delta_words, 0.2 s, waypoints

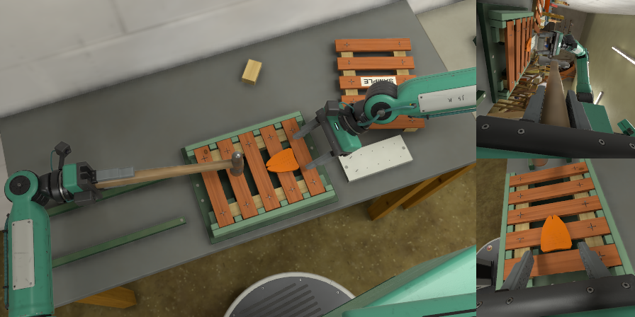R 157 977 376, -67 71 -23, -33 -1 94, 68. L -220 896 288, 99 0 16, 0 -100 1, 32. Base. Camera 1060, 0 94 34, 100 0 0

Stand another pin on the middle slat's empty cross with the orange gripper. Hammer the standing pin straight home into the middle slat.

R right 0 tipaway 0 L right 1 up 2 tipright 2 close 32 B500500500
